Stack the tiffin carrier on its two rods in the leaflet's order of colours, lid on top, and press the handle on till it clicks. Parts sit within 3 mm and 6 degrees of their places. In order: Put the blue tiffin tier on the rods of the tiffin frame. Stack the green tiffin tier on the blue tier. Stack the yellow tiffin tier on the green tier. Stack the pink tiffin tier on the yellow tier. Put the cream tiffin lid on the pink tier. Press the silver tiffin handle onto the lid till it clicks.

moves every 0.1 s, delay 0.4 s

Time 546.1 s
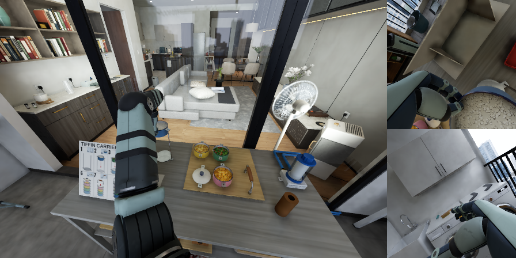C535 R634587144570506571571490430081t513490603i518589604m503590605r489590602e545541127 L445609406514586549515449585001t512470604i520455605m505456605r491464547e459538338 E556534

L499500499
L499501499501499498500
L499503499
L499505498
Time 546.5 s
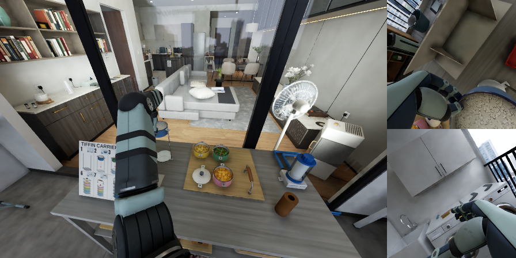C534 R634587144570506571571490430081t513490603i518589604m503590605r489590602e545541127 L445609405515586549513449585001t512470604i520455605m505456605r491464547e459538338 E556534

L500505499
L500504499
L499502499
hold
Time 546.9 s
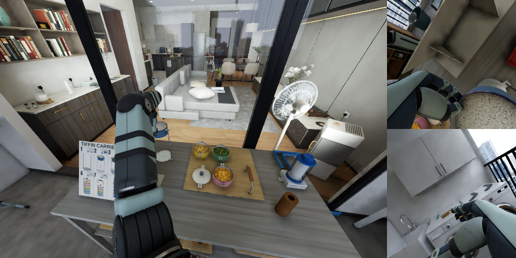C535 R634587144570506571571490430081t513490603i518589604m503590605r489590602e545541127 L444611406516585549511449585001t512470604i520455605m505456605r491464547e457539338 E556534

hold
hold
hold
L500504499
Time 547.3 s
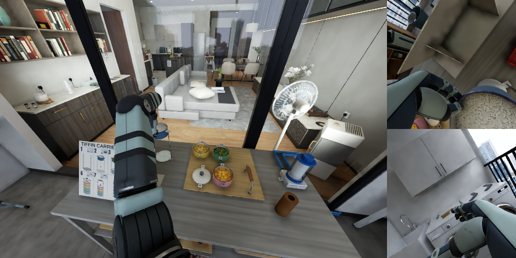C535 R634587144570506571571490430081t513490603i518589604m503590605r489590602e545541126 L444613406516585549511449585001t512470604i520455605m505456605r491464547e457540339 E556534

L500511499
L500521498
L499527499
L499532499
L500535499
